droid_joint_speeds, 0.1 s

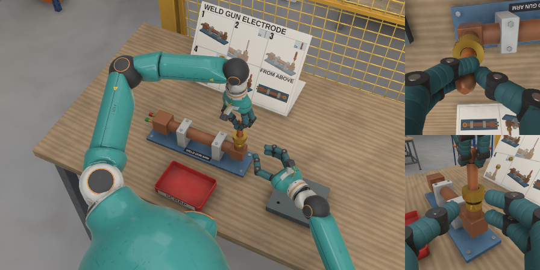R joints 48 43 -34 116 85 -29 65, 471 42 184, 29 95 -11, 96 -29 0, 24, tips 0 -21 146, 12 20 147, -12 20 147. L joints 111 62 -77 97 -78 90 156, 501 160 209, 8 0 -100, -10 99 -1, 2, tips 0 9 144, 12 -2 144, -12 -19 148. Torso joints 461. Base. Camera -257 -397 1356, 45 42 -79, 65 -76 -3

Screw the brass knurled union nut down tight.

[0.00, 0.00, 0.00, 0.00, 0.00, 0.00, 0.00, 0.81, 0.000, 0.000, 0.000, 0.000, 0.000, 0.000, 0.000, 0.000, 0.000, -0.03, 0.00, -0.01, 0.02, -0.03, -0.04, 0.01, 1.00, 0.000, 0.000, 0.000, 0.000, 0.000, 0.000, 0.000, 0.000, 0.000, 0.000, 0.000, 0.000, 0.00]
